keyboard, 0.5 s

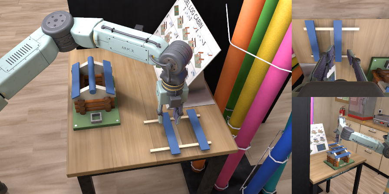R 97 679 554, 2 100 0, -98 2 -18, 39. Base. Camera 773, 2 73 69, 100 -3 0

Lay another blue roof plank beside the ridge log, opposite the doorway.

> d8 f31 s3 j1 x1
